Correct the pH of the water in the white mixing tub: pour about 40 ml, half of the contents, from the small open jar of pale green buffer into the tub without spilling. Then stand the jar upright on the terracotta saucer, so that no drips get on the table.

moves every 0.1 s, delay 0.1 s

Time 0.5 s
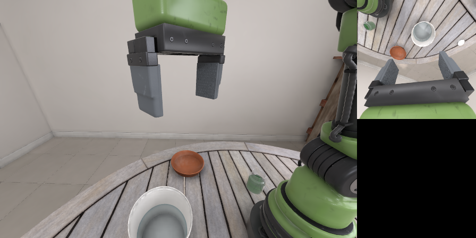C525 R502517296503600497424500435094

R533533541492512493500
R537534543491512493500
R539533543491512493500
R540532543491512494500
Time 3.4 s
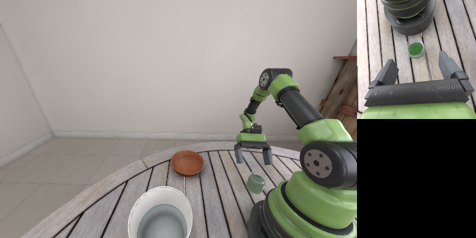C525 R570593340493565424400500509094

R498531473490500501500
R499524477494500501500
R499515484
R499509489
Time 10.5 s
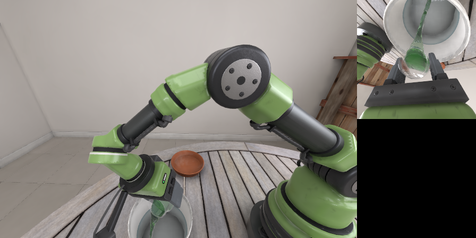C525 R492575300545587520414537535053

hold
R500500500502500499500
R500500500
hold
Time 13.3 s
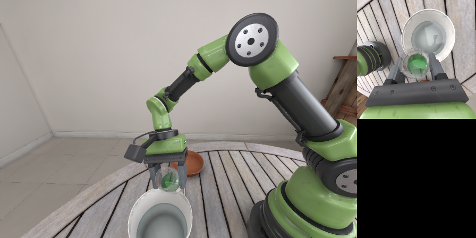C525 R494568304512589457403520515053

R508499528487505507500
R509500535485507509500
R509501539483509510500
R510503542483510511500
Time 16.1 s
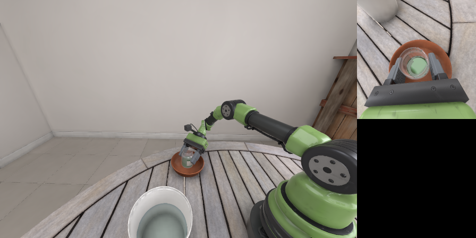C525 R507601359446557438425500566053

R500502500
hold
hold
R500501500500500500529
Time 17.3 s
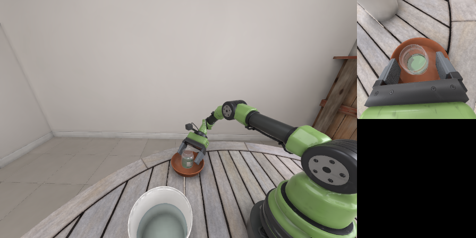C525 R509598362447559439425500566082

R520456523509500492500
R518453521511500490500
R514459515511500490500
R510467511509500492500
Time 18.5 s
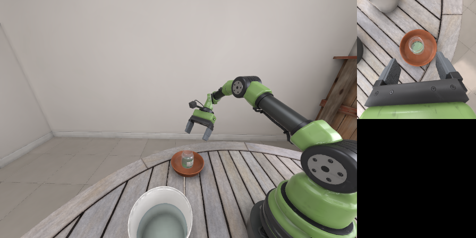C525 R517578371457576451425500566082

hold
hold
hold
hold
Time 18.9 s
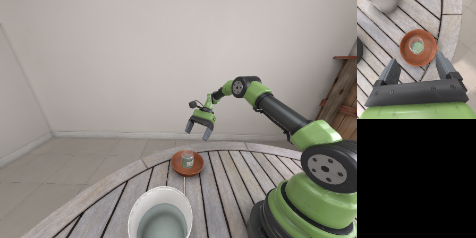C525 R517578371457575451425500566082

hold
hold
hold
hold
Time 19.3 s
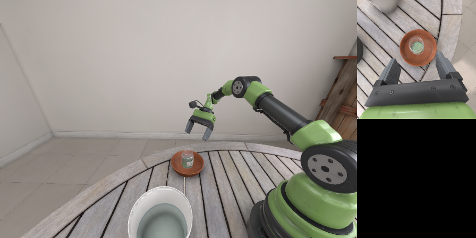C525 R517578371457575451425500566082

done
